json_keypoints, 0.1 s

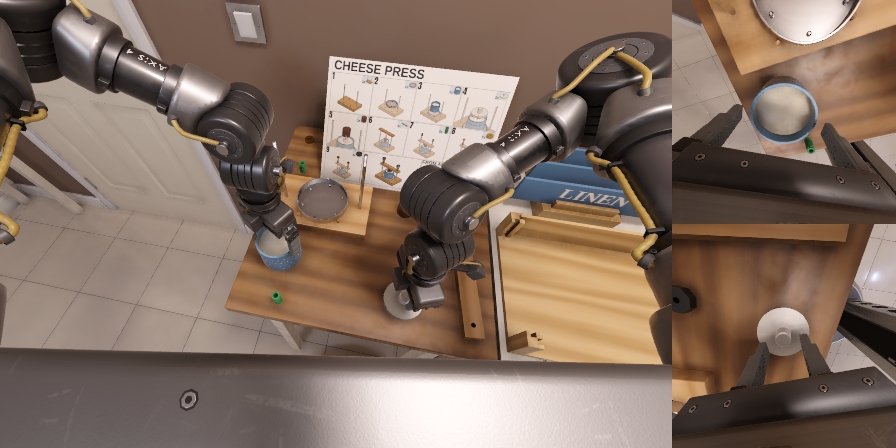R 313 -141 58, 0 0 -100, -98 -19 0, 44. L 424 139 94, 0 0 -100, -64 -77 0, 110. Base. Camera 118 1 642, 52 1 -85, 2 -100 0
{"right": {"points": [313.1, -140.5, 178.3, 344.3, -134.7, 58.2, 281.7, -146.8, 58.3]}, "left": {"points": [424.4, 139.4, 214.4, 382.8, 89.6, 94.4, 466.1, 189.4, 94.5]}, "base": [0.0, 0.0, 0.000]}

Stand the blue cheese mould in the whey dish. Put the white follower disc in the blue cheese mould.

{"right": {"points": [314.1, -140.6, 156.2, 345.5, -134.7, 36.2, 282.8, -146.8, 36.2]}, "left": {"points": [424.5, 139.4, 187.3, 383.0, 89.6, 67.2, 466.2, 189.4, 67.4]}, "base": [0.1, 0.0, 0.000]}
